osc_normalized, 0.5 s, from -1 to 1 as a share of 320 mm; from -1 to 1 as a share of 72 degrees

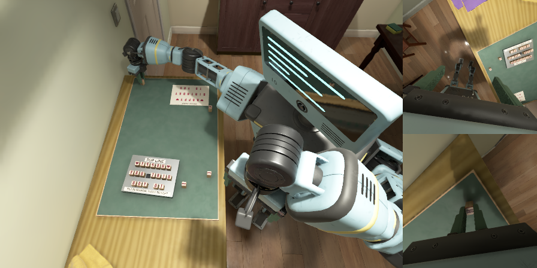R 145 -858 45, 1 0 -100, -96 -29 -1, 17. L 432 10 446, 0 0 -100, 0 -100 0, 110. Base. Camera 617 33 949, -40 -37 -84, -67 74 0

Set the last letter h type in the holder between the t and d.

[0.066, 0.090, 0.115, -0.001, -0.001, 0.014, 0.99, 0.000, 0.000, 0.000, 0.000, 0.000, 0.000, -1.00, 0.000, 0.000, 0.000]
